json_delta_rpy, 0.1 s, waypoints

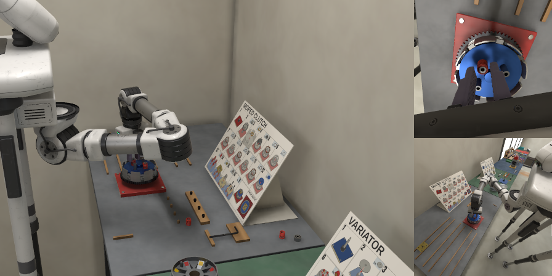R 488 174 103, 0 0 -100, 91 42 0, 23. Base. Camera 229 -1472 903, 28 87 -40, 95 -30 3

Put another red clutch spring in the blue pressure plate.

{"arm": {"position": {"x": 45.6, "y": -126.1, "z": 12.8}, "rotation": {"roll": -0.2, "pitch": 0.2, "yaw": -0.5}, "grip": 0.28}, "base": {"forward": 0.5, "left": -0.6, "turn_left": 0.0}}
